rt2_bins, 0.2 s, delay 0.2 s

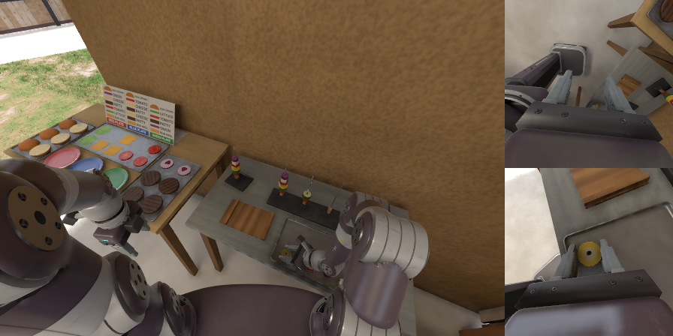R 340 -140 32, 40 57 -72, 82 -57 1, 42. L 245 310 382, 0 0 -100, 100 -9 0, 60. Base. Camera 21 1 908, 68 1 -73, 1 -100 0

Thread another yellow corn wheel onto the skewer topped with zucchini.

0 132 124 149 128 127 124 157 128 128 128 128 128 128 92 128 128 128
